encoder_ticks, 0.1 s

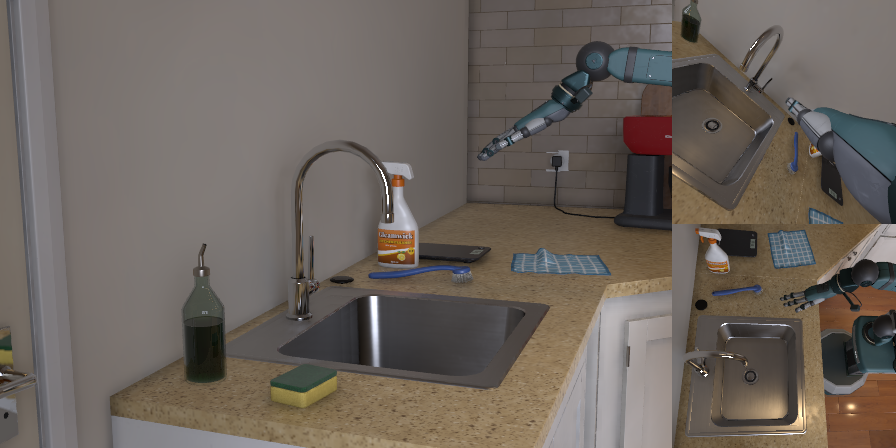R joints 1 -12 95 60 1, 488 10 1212, 1 1 -100, 100 -2 1, 28, tips 56 104 75, 26 141 100, 4 153 102. Torso joints 514. Camera 186 1733 1387, 38 -91 -16, -92 -39 -1
2056,1911,3127,2728,2058,28,56,104,75,26,141,100,4,153,102,514

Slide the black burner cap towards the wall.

2075,1983,3116,2659,2055,29,57,104,75,26,144,97,4,153,102,514
